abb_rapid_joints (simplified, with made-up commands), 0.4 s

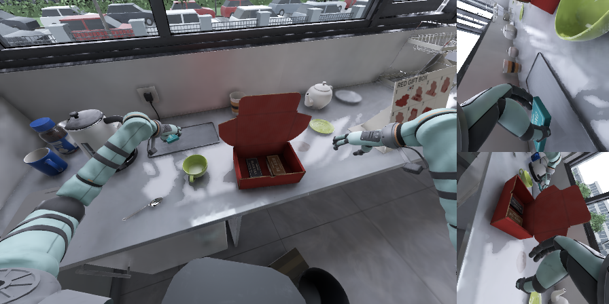R joints 32 51 3 104 102 -101 -18, 524 -325 1002, 35 -15 -93, 40 91 0, 43, tips 12 11 105, 18 67 106, 3 68 105. L joints 33 49 -14 97 64 -75 -8, 590 337 924, 35 36 -86, -71 70 0, 45, tips 14 -11 105, 18 -70 105, 3 -67 105. Torso joints 257. Base. Head 8 42. Camera 133 11 1382, 66 10 -75, 14 -99 -2
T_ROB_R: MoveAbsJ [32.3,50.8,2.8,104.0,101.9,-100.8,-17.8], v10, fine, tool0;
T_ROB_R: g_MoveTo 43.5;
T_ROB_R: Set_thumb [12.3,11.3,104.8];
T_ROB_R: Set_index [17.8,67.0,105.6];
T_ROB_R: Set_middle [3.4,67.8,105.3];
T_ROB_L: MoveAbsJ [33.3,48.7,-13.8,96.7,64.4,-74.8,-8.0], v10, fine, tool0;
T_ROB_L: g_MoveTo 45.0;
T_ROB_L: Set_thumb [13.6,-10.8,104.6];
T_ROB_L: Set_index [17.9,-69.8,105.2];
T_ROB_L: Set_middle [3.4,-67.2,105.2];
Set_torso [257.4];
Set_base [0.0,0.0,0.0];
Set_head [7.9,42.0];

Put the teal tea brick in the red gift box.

T_ROB_R: g_MoveTo 43.8;
T_ROB_R: Set_thumb [12.4,11.1,104.7];
T_ROB_R: Set_index [17.7,67.2,105.6];
T_ROB_R: Set_middle [3.4,67.9,105.3];
T_ROB_L: MoveAbsJ [33.3,48.8,-13.9,98.0,64.7,-75.9,-6.8], v20, fine, tool0;
T_ROB_L: g_MoveTo 30.5;
T_ROB_L: Set_thumb [15.1,-32.9,100.5];
T_ROB_L: Set_index [17.3,-54.9,103.3];
T_ROB_L: Set_middle [3.7,-60.2,103.5];
Set_base [-0.1,-0.1,0.0];
Set_head [7.7,42.0];
